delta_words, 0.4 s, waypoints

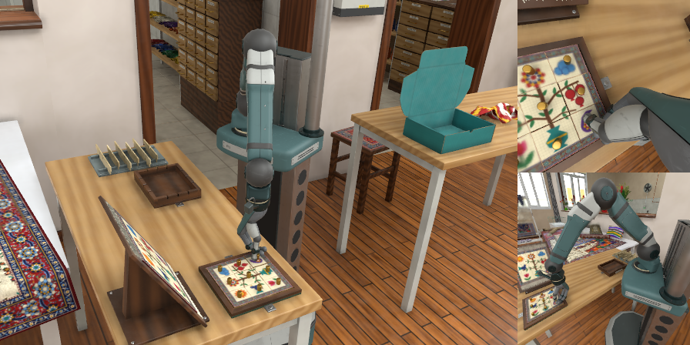R 48 834 1129, 49 80 -34, -65 60 47, 0, tips 45 51 117, 20 43 118, 5 41 112. Base. Camera 864, 2 46 89, 100 -5 0

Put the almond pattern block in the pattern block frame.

R down 3 near 1 tipaway 0t503501499i500500500 B500500500
